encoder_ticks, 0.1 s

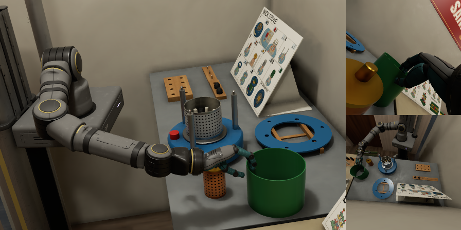R joints 85 101 82 71 -9 24 -91, 602 -296 104, 66 16 -74, 73 12 68, 21, tips 12 23 104, 19 56 105, 5 56 105. Torso joints 566. Base. Camera 613 -1189 734, -17 87 -46, 99 14 -10
3017,3197,2983,2855,1942,2321,1008,21,12,23,104,19,56,105,5,56,105,566,0,0,2048

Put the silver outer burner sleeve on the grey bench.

3019,3190,2982,2861,1944,2318,1014,20,13,23,104,19,56,105,5,56,105,566,0,0,2048
